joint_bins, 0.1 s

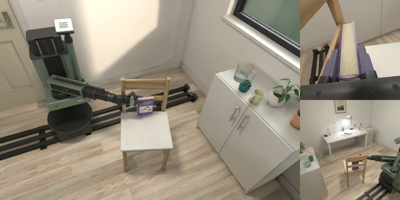R joints -50 74 70 71 -30 -69, 436 594 670, 20 97 -17, 97 -21 -7, 31. Torso joints 231. Base. Camera 1471 148 1870, -61 31 -73, 40 92 6

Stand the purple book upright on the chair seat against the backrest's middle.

127 127 127 125 129 130 0 129 128 128 128
